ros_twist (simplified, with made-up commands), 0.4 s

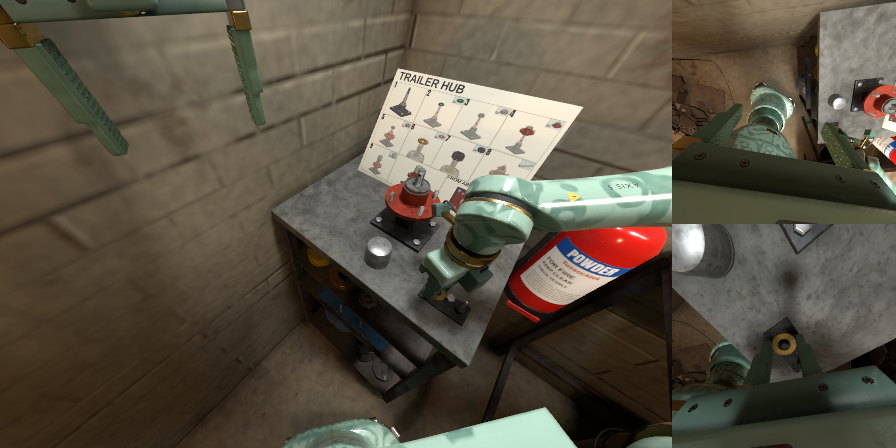R 342 -243 30, 0 0 -100, 25 -97 0, 32. L 406 82 344, 2 -1 -100, 30 -95 1, 110. Base. Camera 179 -14 431, 67 -12 -73, -17 -98 0

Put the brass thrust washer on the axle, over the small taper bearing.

right_twist: {linear: {x: 0.005, y: -0.001, z: 0.055}, angular: {x: 0.00, y: 0.00, z: 0.00}}
right_gripper: {position: 0.000}
left_twist: {linear: {x: 0.000, y: 0.000, z: 0.000}, angular: {x: 0.00, y: 0.00, z: 0.00}}
left_gripper: {position: 0.110}
cmd_vel: {linear: {x: 0.000, y: 0.000}, angular: {z: 0.000}}
